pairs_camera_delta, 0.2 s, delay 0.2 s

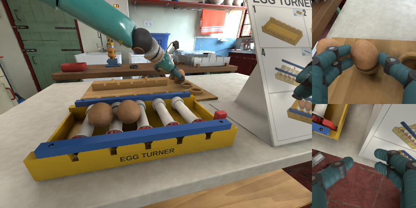R 214 -30 177, -9 67 74, 81 -38 45, 32, tips 0 -25 145, 12 24 147, -12 24 146. L 98 -128 569, 61 26 74, 45 66 -61, 37, tips 0 29 145, 12 -27 147, -12 -24 147. Base. Head 22 25. Camera 170, 0 -91 -42

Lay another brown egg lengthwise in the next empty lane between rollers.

R: position x=+0 y=+0 z=+0 grip=+1 thumb thumb_x=+0 thumb_y=+0 thumb_z=+0 index index_x=+0 index_y=+0 index_z=-1 middle middle_x=+0 middle_y=+0 middle_z=+0 | L: position x=+0 y=-15 z=-10 rotation rx=-0.3 ry=-1.0 rz=+0.4 grip=-16 thumb thumb_x=+0 thumb_y=-8 thumb_z=-2 index index_x=+0 index_y=+7 index_z=-2 middle middle_x=+0 middle_y=+6 middle_z=-2 | base forward=+0 left=+0 turn_left=+0.0
